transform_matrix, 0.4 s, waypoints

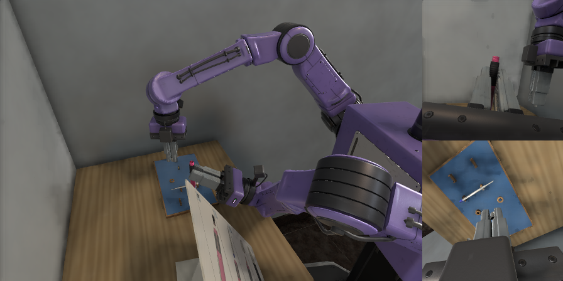R 591 -221 135, 0 0 -100, 99 -15 0, 6. L 527 -95 172, 90 -14 42, -15 -99 0, 12. Base. Camera 536 384 585, -9 -83 -55, -99 11 -1
right matrix: 0.152 0.988 0.000 0.591 0.988 -0.152 -0.002 -0.221 -0.002 0.001 -1.000 0.135; gripper: 0.006
left matrix: -0.416 -0.152 0.896 0.527 0.063 -0.988 -0.138 -0.095 0.907 -0.001 0.421 0.172; gripper: 0.012
base: 0.000 0.000 0.000

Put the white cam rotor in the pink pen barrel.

right matrix: 0.152 0.988 -0.004 0.562 0.988 -0.152 -0.001 -0.156 -0.002 -0.004 -1.000 0.238; gripper: 0.000
left matrix: -0.416 -0.152 0.897 0.527 0.063 -0.988 -0.139 -0.095 0.907 -0.001 0.420 0.172; gripper: 0.000
